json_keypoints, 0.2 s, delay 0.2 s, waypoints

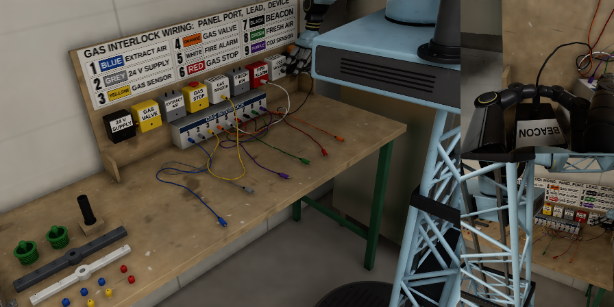R 729 -499 141, 4 17 -98, -2 98 17, 0, tips 0 -12 158, 30 121 160, 0 9 160, -30 124 157. Base. Camera -261 834 757, 65 -55 -53, -69 -72 -9
{"arm": {"points": [724.5, -519.5, 259.3, 729.2, -508.4, 139.5, 728.7, -488.7, 143.0], "thumb": [0.0, -12.4, 157.5], "index": [30.3, 120.7, 160.5], "middle": [0.0, 8.8, 160.1], "ring": [-30.3, 124.4, 157.4]}, "base": [0.0, 0.0, 0.000]}

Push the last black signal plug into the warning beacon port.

{"arm": {"points": [728.8, -518.6, 256.7, 733.7, -508.3, 136.8, 733.3, -487.7, 140.3], "thumb": [0.0, -6.5, 154.4], "index": [30.3, 125.8, 155.1], "middle": [0.0, -0.4, 154.8], "ring": [-30.3, 125.0, 157.0]}, "base": [0.0, 0.0, 0.001]}
